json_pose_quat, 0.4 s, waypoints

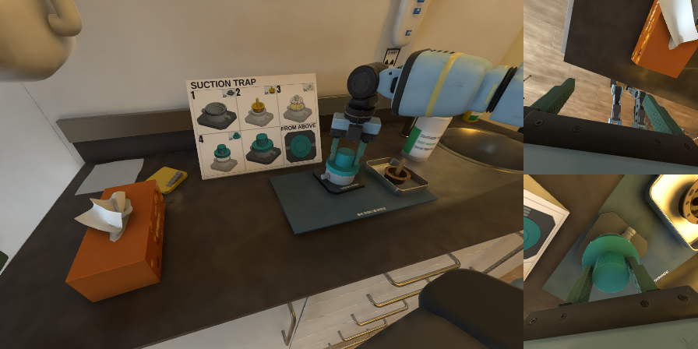R 547 -447 991, 0 0 -100, -68 -73 0, 56. L 418 253 1102, 0 0 -100, 0 -100 0, 110. Base. Camera 199 -34 1309, 72 -31 -62, -40 -92 0
{"right": {"position": [0.547, -0.447, 0.991], "rotation": [0.001, -0.930, 0.368, 0.001], "gripper": 0.056}, "left": {"position": [0.418, 0.253, 1.102], "rotation": [0.000, 1.000, 0.000, 0.000], "gripper": 0.110}, "base": [0.000, 0.000, 0.000]}

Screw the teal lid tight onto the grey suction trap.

{"right": {"position": [0.547, -0.448, 0.991], "rotation": [0.001, -0.986, 0.168, -0.001], "gripper": 0.036}, "left": {"position": [0.418, 0.252, 1.102]}}
